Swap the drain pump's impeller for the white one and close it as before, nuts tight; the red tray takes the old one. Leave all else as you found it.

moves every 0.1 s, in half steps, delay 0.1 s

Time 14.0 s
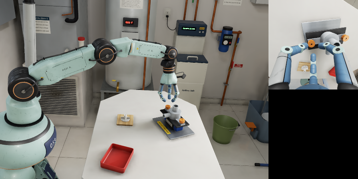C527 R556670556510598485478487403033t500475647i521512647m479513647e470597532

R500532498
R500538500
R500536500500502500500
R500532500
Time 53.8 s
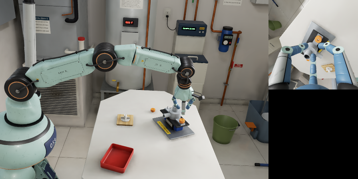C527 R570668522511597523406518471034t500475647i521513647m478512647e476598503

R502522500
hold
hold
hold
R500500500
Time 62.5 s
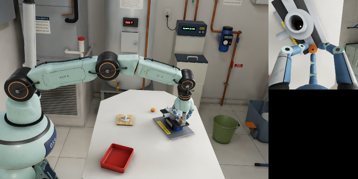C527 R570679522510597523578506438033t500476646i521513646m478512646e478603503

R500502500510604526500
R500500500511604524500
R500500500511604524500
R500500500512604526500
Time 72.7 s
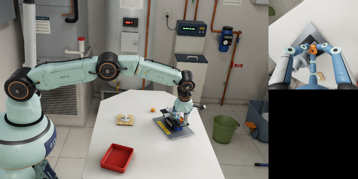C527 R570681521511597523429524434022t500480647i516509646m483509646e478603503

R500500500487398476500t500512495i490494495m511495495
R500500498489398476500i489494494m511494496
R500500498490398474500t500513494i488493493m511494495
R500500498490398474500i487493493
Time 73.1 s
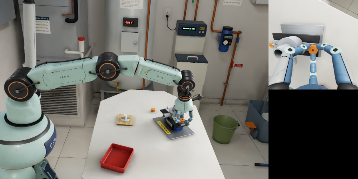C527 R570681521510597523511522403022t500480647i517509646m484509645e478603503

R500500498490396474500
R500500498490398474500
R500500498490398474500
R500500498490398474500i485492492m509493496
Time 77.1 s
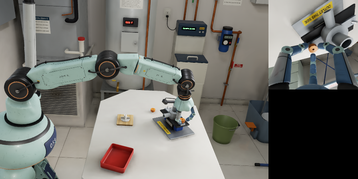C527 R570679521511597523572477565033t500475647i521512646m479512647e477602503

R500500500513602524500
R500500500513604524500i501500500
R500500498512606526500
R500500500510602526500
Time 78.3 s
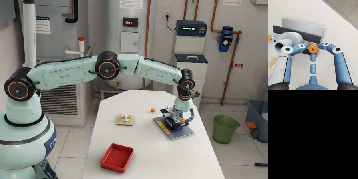C527 R570679521510597523499523403034t500475647i521512646m479513647e477602503

R500500500510604526500
R500502500510602526500
R500502500511602524500
R500502500513604524500
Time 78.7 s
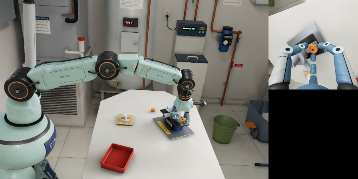C527 R570679521510597523427523435034t500475647i521512646m479513647e477603503

R500502500511596524500
R500504500506560515500
hold
hold
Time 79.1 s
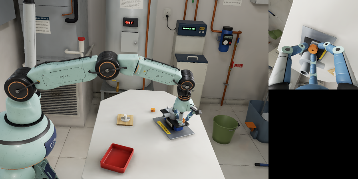C527 R570680521511597523402514486034t500475647i521512646m479513647e477602503

R500500500500500500500
hold
Rt500506499i496498500m505497499
R500502500
R500504500500498500500t500506500i496498500m505497500
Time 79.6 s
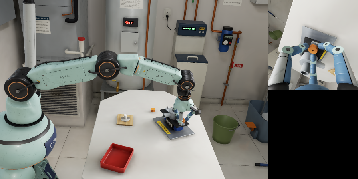C527 R570680521511597523402514486029t500478647i520511647m481511647e477602503

Rt500499500i496498500m499500500
R500502500500496500500t500499500i496498500m499500500
R500502500500492498500t500504499i498499499m504497498
R500502500499486496500t500509497i493496496m510494496
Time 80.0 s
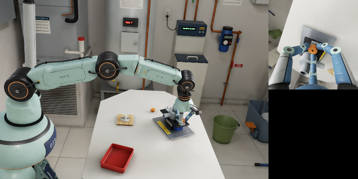C527 R570680521510597523402514484026t500479647i517510647m481511647e478603503

R500500500497470493500
R500500500493452489500t500508497i492495496m510495496
R500500500492428483500i492494496m510495496
R500500500491408477500t500509497
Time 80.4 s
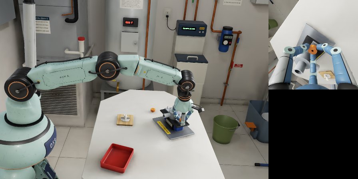C527 R570680521510597523417521448022t500480647i515510646m483509646e478603503

R500500500490400474500t500509496m510496496
R500500500488398474500i493494496
R500500500488400474500
R500500500490398474500
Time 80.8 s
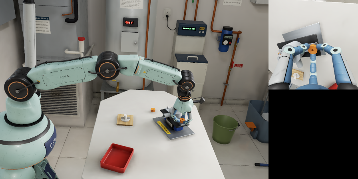C527 R570680521511597523481524405022t500480647i516509646m484509645e477602503

R500500500489398476500
R500500500489398476500t500510495i491493495m507496497
R500502500490398474500
R500502500490398474500t500511495m507495497
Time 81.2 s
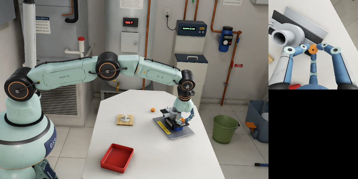C527 R570680521510597523549515414022t500480647i516510646m485510645e478603503

R500500500490398474500t500511495i489491493m508494497
R500500500490396474500t500512495i487490492m509493496
R500502500490398474500
R500502500490400474500i487489492m510492496
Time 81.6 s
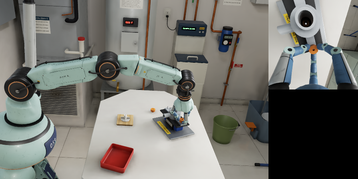C527 R570680521510597523596496473021t500482646i516511647m485510645e478603503

R500500500490398474500t500510496i488489492
R500500500490398474500
R502502500490398474500i487487492m512491494
R502502500490398474500
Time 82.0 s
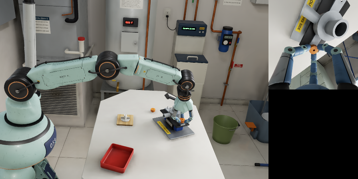C527 R570680521510597523585479548022t500483645i516512647m484511647e477602503

R502502500490398474500
R500502500490396474500
R500502500490398474500
R502502500490398474500t501508497i489486492m515491492
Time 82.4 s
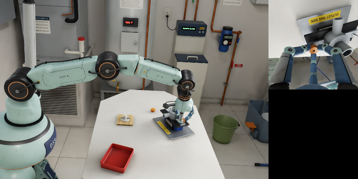C527 R570680521510597523522475594022t500484645i515512647m482511648e478603503

R502502500490398474500
R500502500490398474500i491487493m516492491
R500502500490398474500
R500502500490398474500
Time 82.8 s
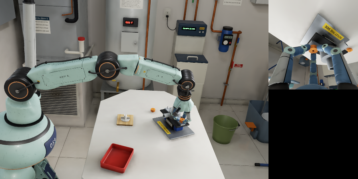C527 R570680521510597523446486583021t500482646i513512645m482511648e478603503

R500502500490398474500
R500502500491406477500i493488495m515493492
R502502498494440485500
hold
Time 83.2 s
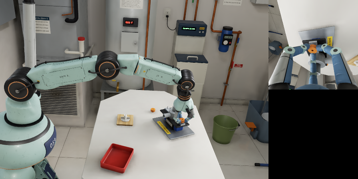C527 R569680521510597523403504525021t500480647i513510644m483510647e477603503

R502502500500496498500
Rt500512495i494489496
hold
R502502498500502500500t500509496i495493497m511495494
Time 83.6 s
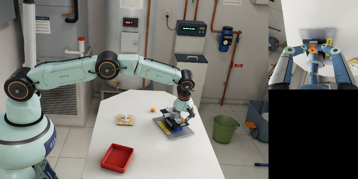C527 R569680521510597523403505522021t500480647i513509644m483510647e477602503

R502502500500506500500t500503499i498497500m504498499
R502500500502512502500t500499500i501501500m499500500
R502498500503524505500t500497500i502502500m497502500
R502496500505542509500t500497500i503502500m497502500
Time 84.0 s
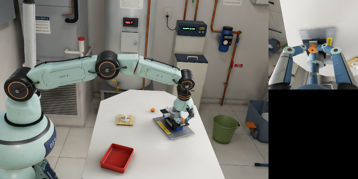C527 R569680521510597523405503532025t500478647i515510645m482512647e477602503

R500494500508566515500
R500498500511586522500
R500500500511594524500m499500500
R500500500511596524500i502500501
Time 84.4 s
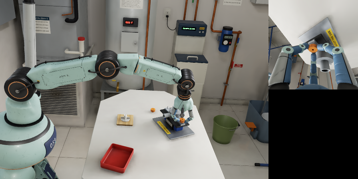C527 R569679521510597523433490573029t500476647i517512645m480513647e477602503

R500498500511596524500t500499499i503500501
R500500500511594524500
R500502500511594524500i502501501
R500500500511596524500i502501501
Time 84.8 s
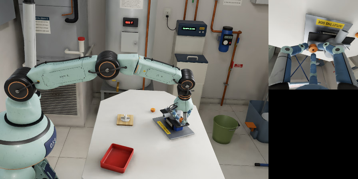C527 R570679521510597523501477597032t500475646i520511646m479512647e477602503

R500500500511596524500
R500502500507594521500
R500504502495598518500
R499504504486592514500
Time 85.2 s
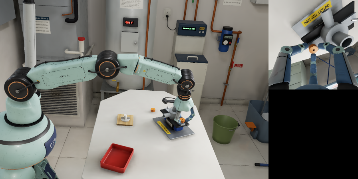C527 R570679521511597521569478569033t500475646i521512646m479512647e477602503

R499504504489558508500
R500504502495520503500
hold
hold
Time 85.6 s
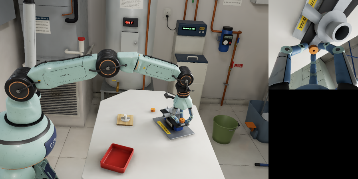C527 R569680522511599510589485542033t500475646i521512646m479512647e477602507

R500500500t500504500i496498500m505496499
R500504500
R500504500500498500500t500504500i496497500m505497499
R500502500500496500500t500504500i496497500m500500499
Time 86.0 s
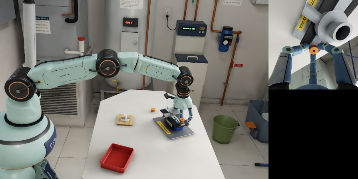C527 R570680522511599510589485543026t500479646i518511647m482510647e477602507

R500500500498492500500t500504500i500499500m500501500
R500500500498486500500t500504501i501500500
R500500500496470497500t500501499i495497498m504498498
R500502500495450493500t500505497i489494495m510495496
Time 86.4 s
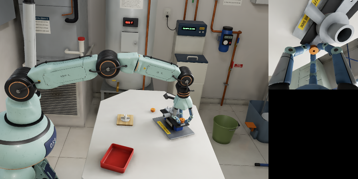C527 R569680521511599510585486551025t500482647i519511647m481511647e477603507

R500502500493428491500t500506496i488492494m512494495
R500500500489412490500i490493495
R500500500487404490500t500507497i492489495m513496495
R498502500488402488500t500509496i494485494m514497494
